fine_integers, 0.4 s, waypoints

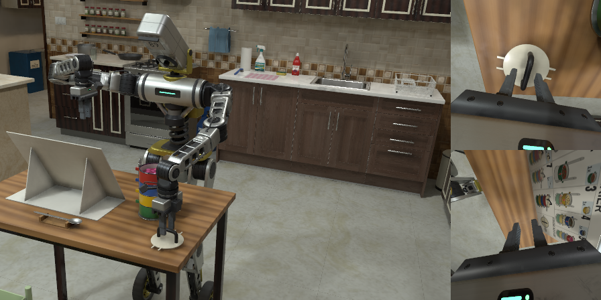R 340 -250 316, -1 0 -100, 100 -1 -1, 24. L 604 240 52, -1 0 -100, -99 16 1, 37. Base. Camera 1790 800 786, -90 -28 -32, -32 95 6
33969,-25036,31584,-22255,-22030,122,2407,60370,24041,5189,20295,-23885,-36,3705,0,0,0

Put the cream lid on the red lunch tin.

33957,-25037,31586,-22253,-22031,120,2407,60342,24074,4456,20333,-23914,-77,3705,-14,-2,0
